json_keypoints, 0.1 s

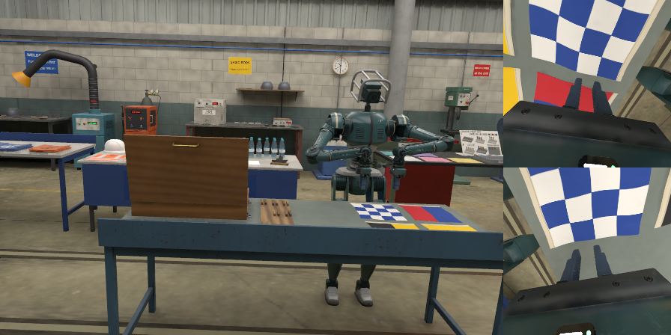R 372 -92 131, 0 0 -100, 100 1 0, 25. L 375 101 134, 1 0 -100, -100 -1 -1, 21. Base. Camera 2498 -752 663, -98 0 -20, 0 100 3
{"right": {"points": [372.1, -92.3, 251.1, 348.9, -92.6, 131.2, 394.3, -92.0, 131.0]}, "left": {"points": [373.6, 101.3, 254.0, 354.3, 100.7, 133.8, 395.5, 101.3, 134.2]}, "base": [0.0, 0.0, 0.000]}

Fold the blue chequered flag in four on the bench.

{"right": {"points": [374.3, -91.3, 235.1, 333.4, -91.6, 115.3, 414.3, -90.9, 114.9]}, "left": {"points": [377.1, 101.2, 237.4, 340.0, 100.7, 116.9, 416.9, 101.0, 117.8]}, "base": [0.0, 0.1, 0.000]}
